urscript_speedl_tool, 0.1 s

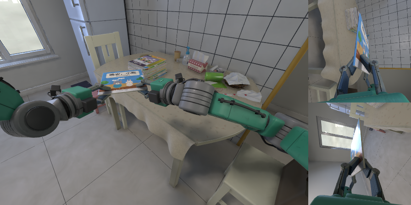R -49 244 403, -71 25 66, 18 97 -17, 5. L -166 244 378, 38 26 89, 10 -97 24, 6. Base. Camera 400, 0 61 79, 100 0 0

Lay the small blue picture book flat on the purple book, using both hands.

speedl(in_tool([0.000, 0.000, 0.000, -0.02, 0.02, 0.02]), a=5) # right
rq_move(255) # right
speedl(in_tool([0.000, 0.000, 0.000, 0.00, 0.00, 0.00]), a=5) # left
rq_move(255) # left
set_base([0.048, -0.012, -0.16])
